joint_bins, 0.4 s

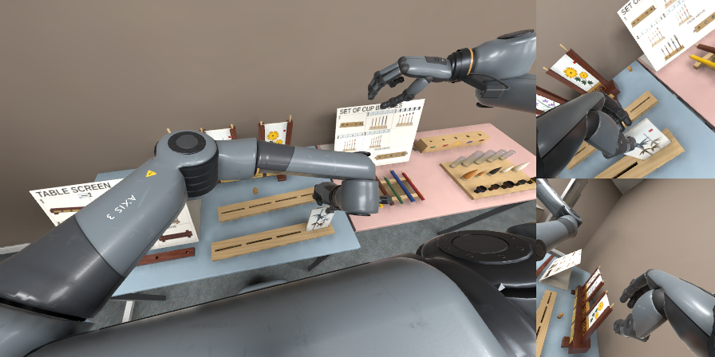R joints 35 115 -59 92 7 66 77, 499 -401 452, 24 43 -87, 44 75 49, 31, tips 17 23 124, 26 70 124, 6 70 124, -13 40 67. L joints 88 -9 -85 73 -126 84 -75, 343 -261 179, -12 0 -99, -99 -1 12, 19, tips 17 -30 124, 25 -66 124, 6 -65 125, -13 -40 66. Torso joints 758. Base. Head -12 55. Camera 121 -16 722, 56 -12 -82, -21 -98 0

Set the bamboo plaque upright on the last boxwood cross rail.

128 128 128 128 128 128 128 81 128 128 128 128 128 128 128 128 128 128 128 128 126 126 124 125 126 125 129 14 128 123 128 128 132 128 128 133 128 128 128 128 128 128 128 128 128 128
